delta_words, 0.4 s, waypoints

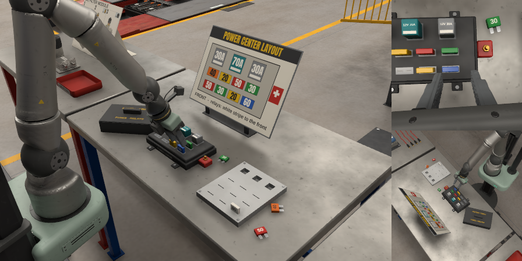R -92 674 993, 32 92 22, 68 -6 -73, 41. Base. Camera 767, -3 54 84, 100 5 0

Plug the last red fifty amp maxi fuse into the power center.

R right 51 up 12 near 71 tipnear 21 ccw 14 tipright 1
